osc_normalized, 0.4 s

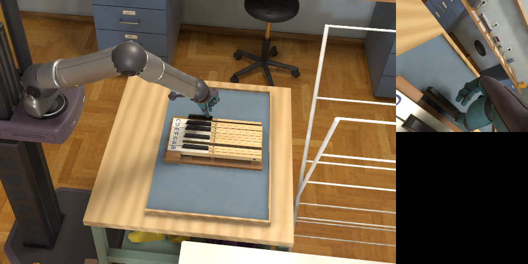R 586 238 65, 24 0 -97, -2 100 -1, 15, tips 14 32 124, 24 62 125, 6 62 125, -10 41 65, -21 39 59. Base. Camera 685 -1218 1456, -6 69 -72, 99 11 2

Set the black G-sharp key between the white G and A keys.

[0.012, -0.007, -0.068, 0.000, 0.000, 0.000, 0.61, 0.006, -0.012, 0.000, 0.000, 0.000, 0.000, 0.000, 0.012, 0.000, 0.000, 0.000, 0.000, 0.000, 0.000, 0.000, 0.000, 0.000, 0.000]
